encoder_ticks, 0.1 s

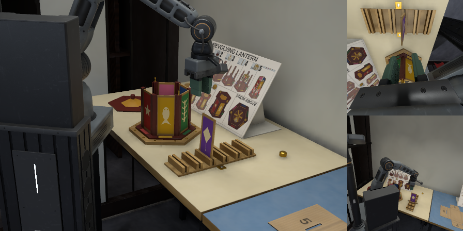R joints 91 15 106 1 59 38, 54 -424 1033, 1 0 -100, -78 63 -1, 30. Torso joints 506. Base. Camera -1200 -533 1449, 92 14 -37, 16 -99 2
3085,2222,3250,2057,2721,2475,30,506,0,0,2048

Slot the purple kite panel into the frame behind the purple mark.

3113,2284,3201,2053,2703,2558,30,506,0,0,2048
